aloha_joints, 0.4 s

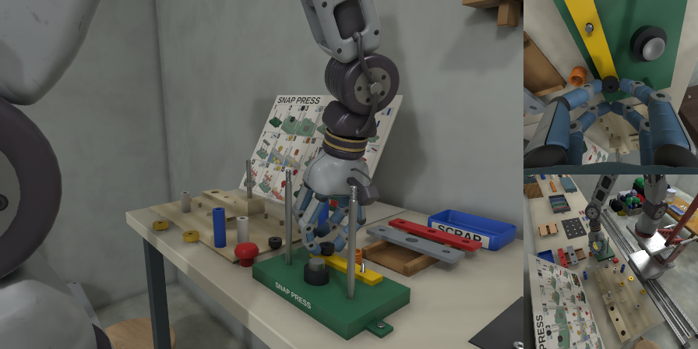R joints -1 24 127 31 31 170, 726 77 872, 2 27 -96, -96 27 6, 21, tips 18 -18 147, 18 19 147, -18 6 143, -18 -7 143. Torso joints 374. Camera 325 -316 1104, 57 79 -22, 81 -59 -2
[-0.020, 0.423, 2.215, 0.545, 0.548, 2.968, 0.16, 0.018, -0.018, 0.147, 0.018, 0.019, 0.147, -0.018, 0.006, 0.143, -0.018, -0.007, 0.143, 0.374]

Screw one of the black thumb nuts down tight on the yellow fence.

[-0.001, 0.452, 2.149, 0.464, 0.675, 2.675, 0.22, 0.018, -0.022, 0.146, 0.018, 0.024, 0.147, -0.018, 0.013, 0.143, -0.018, -0.013, 0.143, 0.374]
